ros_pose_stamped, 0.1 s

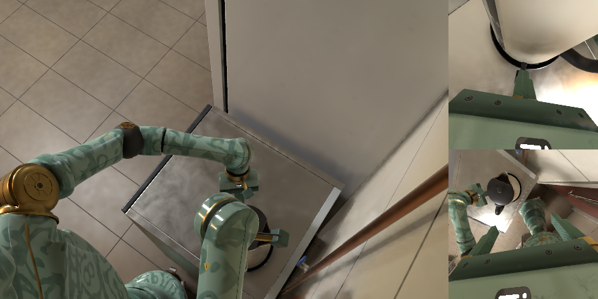R 406 71 1380, 0 0 -100, 0 -100 0, 110. L 468 268 985, -3 -42 -91, -100 7 0, 0. Camera 394 -62 2153, 5 40 -91, 99 -17 -2
right_pose: {position: {x: 0.4056, y: 0.0709, z: 1.3802}, orientation: {x: -1.000, y: 0.000, z: 0.001, w: 0.000}}
right_gripper: {position: 0.1100}
left_pose: {position: {x: 0.4685, y: 0.2676, z: 0.9849}, orientation: {x: 0.667, y: -0.713, z: 0.146, w: 0.157}}
left_gripper: {position: 0.0000}

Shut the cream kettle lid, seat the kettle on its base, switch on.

right_pose: {position: {x: 0.4053, y: 0.0709, z: 1.3803}, orientation: {x: -1.000, y: 0.000, z: 0.001, w: 0.000}}
left_pose: {position: {x: 0.4685, y: 0.2675, z: 0.9779}, orientation: {x: 0.668, y: -0.713, z: 0.146, w: 0.156}}
